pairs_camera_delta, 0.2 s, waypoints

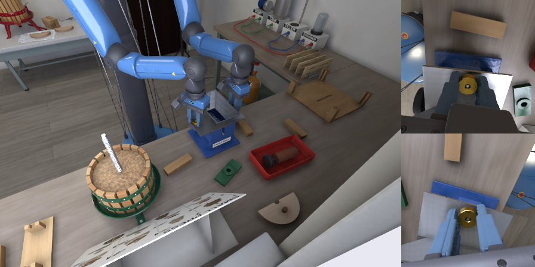R -20 -50 813, -2 68 74, -84 -41 36, 27. L 140 -115 877, -3 68 74, 44 67 -60, 27. Base. Camera 718, 2 -68 -74

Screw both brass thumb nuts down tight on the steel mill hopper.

R: position x=-1 y=+0 z=+0 rotation rx=-0.6 ry=+18.6 rz=+20.2 grip=-27 | L: position x=-1 y=+0 z=+0 rotation rx=-0.5 ry=+18.3 rz=+19.9 grip=-27 | base forward=+0 left=+0 turn_left=+0.0
